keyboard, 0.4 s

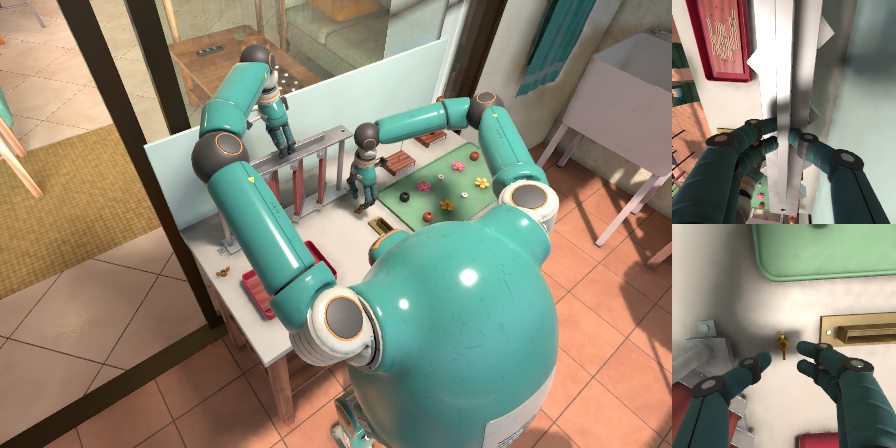R 115 870 827, 1 100 -3, 61 -3 -79, 27, tips 0 -23 145, 12 22 147, -12 22 147. L -108 655 793, 17 99 -1, -57 11 82, 6, tips 0 11 145, 12 -12 146, -12 -11 147. Base. Camera 1746, 4 77 64, 100 -5 0

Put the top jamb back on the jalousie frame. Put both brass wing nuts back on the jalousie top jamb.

L> f8 w1 x6
